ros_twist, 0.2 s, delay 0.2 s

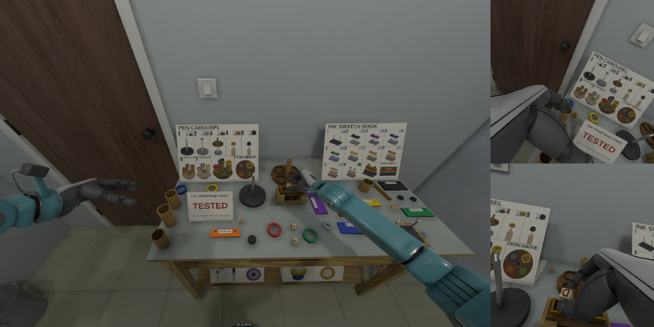R 587 -201 137, 33 50 -80, 94 -27 22, 9, tips 15 28 124, 16 59 125, 6 45 63. L 415 304 304, 30 -79 -53, -78 -53 34, 96, tips 15 12 123, 21 -106 124, 4 -106 125. Base. Camera 123 -2 653, 76 -2 -65, -2 -100 0

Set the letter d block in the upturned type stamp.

right_twist: {linear: {x: 0.014, y: 0.020, z: -0.006}, angular: {x: 0.13, y: -0.05, z: 0.30}}
right_gripper: {position: 0.000}
right_thumb: {thumb_x: 0.000, thumb_y: 0.000, thumb_z: 0.000}
right_index: {index_x: 0.000, index_y: 0.000, index_z: 0.000}
right_middle: {middle_x: 0.000, middle_y: 0.000, middle_z: 0.000}
left_twist: {linear: {x: 0.000, y: 0.000, z: 0.000}, angular: {x: 0.00, y: 0.00, z: 0.00}}
left_gripper: {position: 0.096}
left_thumb: {thumb_x: 0.000, thumb_y: 0.000, thumb_z: 0.000}
left_index: {index_x: 0.000, index_y: 0.000, index_z: 0.000}
left_middle: {middle_x: 0.000, middle_y: 0.000, middle_z: 0.000}
cmd_vel: {linear: {x: 0.000, y: 0.000}, angular: {z: 0.00}}
